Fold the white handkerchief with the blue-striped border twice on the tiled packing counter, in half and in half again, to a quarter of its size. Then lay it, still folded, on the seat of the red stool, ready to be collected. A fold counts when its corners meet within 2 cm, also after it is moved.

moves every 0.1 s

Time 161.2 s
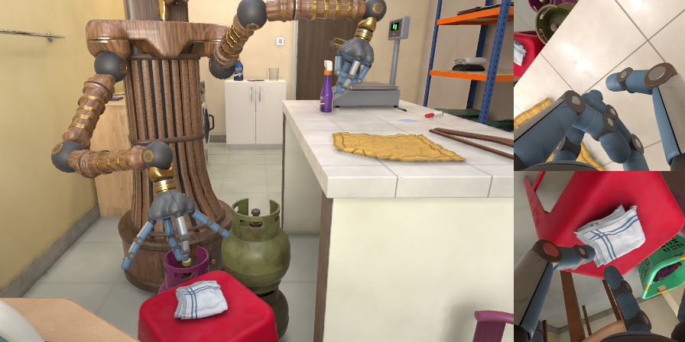C518 R447629461524590464551456426023t500479679i646500657m500521679r354500657e339580536 L574528573466594494497505600012t500525675i474500611m500493677r516500642e494464581

Re502505497
hold
R499499501
hold
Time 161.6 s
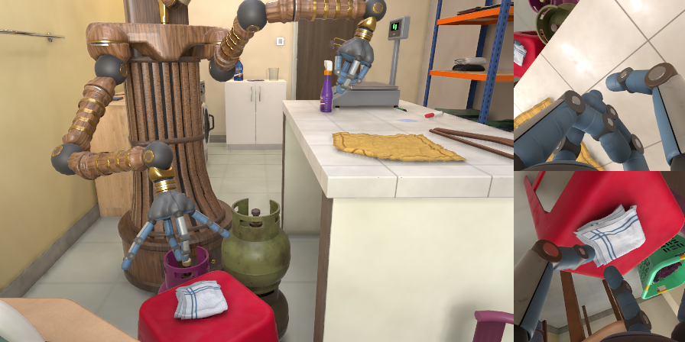C518 R447629461524590464551456426023t500479679i646500657m500521679r354500657e339581535 L574528573466594494497506600012t500525675i474500611m500493677r516500642e494465581

hold
R501500500m500501500
R506500500503497502500t500497500m500503500
R512499500505495505500
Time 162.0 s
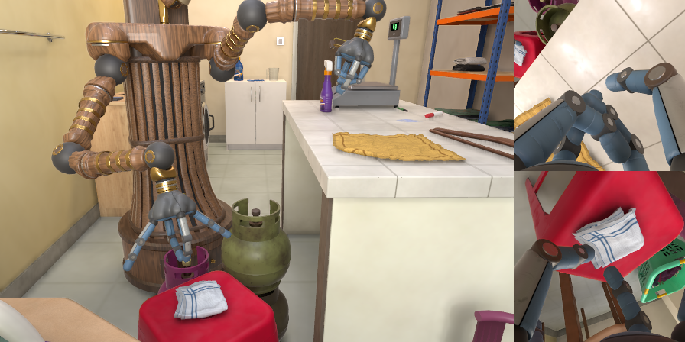C518 R448629460523592467554460426025t500477679i646500657m500522679r354500657e340580534 L574528573466594494497506600012t500525675i474500611m500493677r516500642e494465581

R516500499507493507500t500498500 L500500501
R518502499508492508500
R520503499508492509500
R520504499508492509500
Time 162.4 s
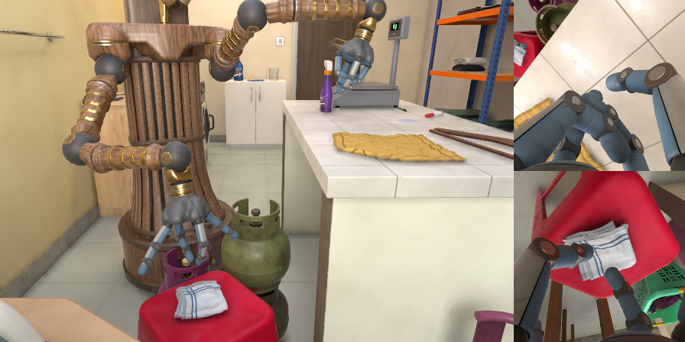C518 R457631460514597481567477429028t500476679i646500657m500524679r354500657e354570527 L574528573466594494497506600012t500525675i474500611m500493677r516500642e494465581

R520507499508492508500
R520511499508492508500
R519516498507493507500
R517520497506495506500
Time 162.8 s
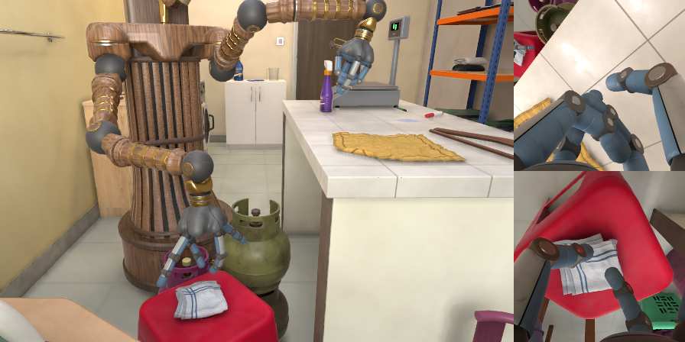C518 R465638460504600494576494436028t500476679i646500657m500524679r354500657e375560525 L574528573466594494497506600012t500525675i474500611m500493677r516500642e494465581

R511519498503497504500
R506515499501498501500
R501512499
R500510499
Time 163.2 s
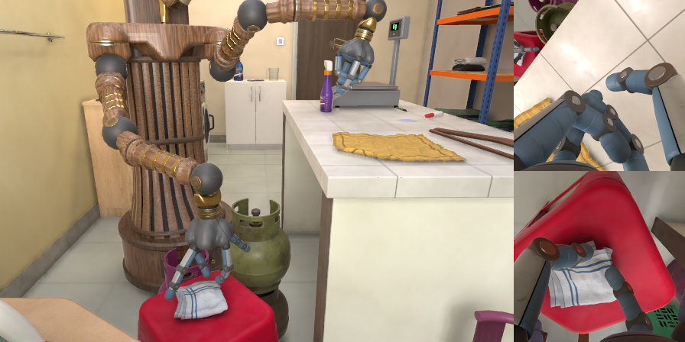C518 R468645459501600497578497438028t500476679i646500657m500524679r354500657e387557528 L574528573466594494497506600012t500525675i474500611m500493677r516500642e494465581

R500510500
R499509501
R499509500
R499509500
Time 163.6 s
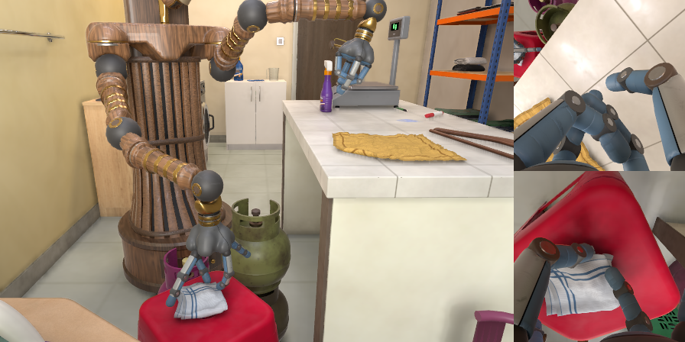C518 R468650459502600497578497438028t500476679i646500657m500524679r354500657e390558529 L574528573466594494497506600012t500525675i474500611m500493677r516500642e494465581

R499506501
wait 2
Rt500500501
Rt500504500m500494500
Rt500504500m500490500
